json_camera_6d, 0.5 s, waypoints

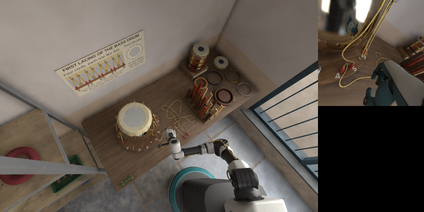R 65 242 1328, -6 34 94, -16 -93 33, 13, tips 18 28 107, 18 67 108, 6 43 74, -10 40 66, -21 39 60. Base. Camera 1405, 3 -38 -92
{"arm": {"position": [0.065, 0.242, 1.328], "rotation": [-0.985, 0.135, -0.108, -0.164, -0.931, 0.326], "gripper": 0.013, "thumb": [0.018, 0.028, 0.107], "index": [0.018, 0.067, 0.108], "middle": [0.006, 0.043, 0.074], "ring": [-0.010, 0.040, 0.066], "little": [-0.021, 0.039, 0.060]}, "base": [0.000, 0.000, 0.000]}

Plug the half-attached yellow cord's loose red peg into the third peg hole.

{"arm": {"position": [0.096, 0.196, 1.365], "rotation": [-0.910, -0.409, -0.072, 0.374, -0.881, 0.291], "gripper": 0.013, "thumb": [0.018, 0.027, 0.107], "index": [0.018, 0.067, 0.108], "middle": [0.007, 0.043, 0.074], "ring": [-0.010, 0.040, 0.066], "little": [-0.021, 0.039, 0.060]}, "base": [0.000, 0.000, 0.000]}
